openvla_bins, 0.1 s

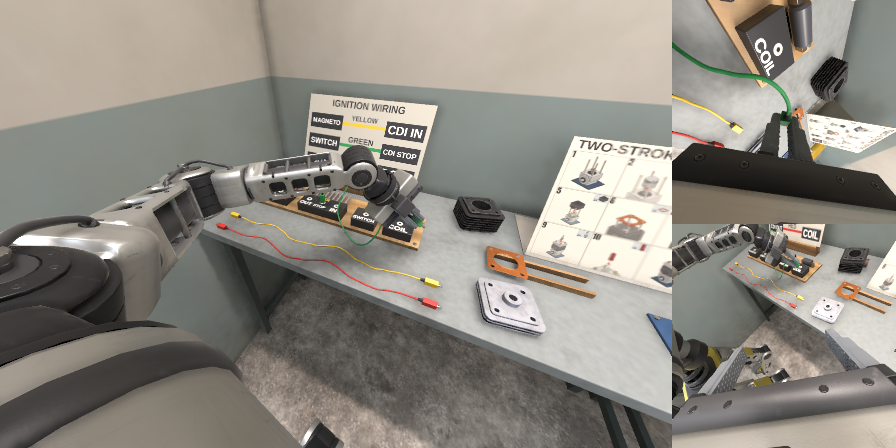R 321 125 62, -38 6 92, 89 -25 38, 110. L 184 -10 520, 69 44 58, 63 -76 -17, 12. Base. Head 35 40. Camera 447, 0 -76 -64

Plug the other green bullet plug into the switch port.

128 128 128 128 128 128 255 120 122 132 153 127 144 0 128 128 128 128 128
